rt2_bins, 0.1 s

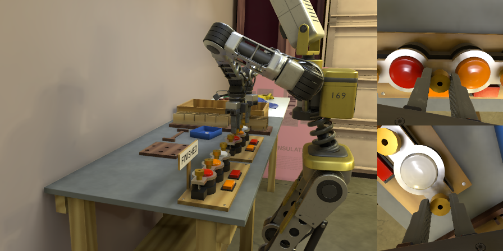R 294 -204 95, 0 0 -100, 91 -42 0, 26. L 298 -14 90, 0 0 -100, -23 -97 0, 25. Base. Camera 65 1339 417, 30 -93 -22, -95 -31 0

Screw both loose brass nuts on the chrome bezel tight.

0 128 128 128 128 128 86 206 128 128 128 128 128 85 206 128 128 128
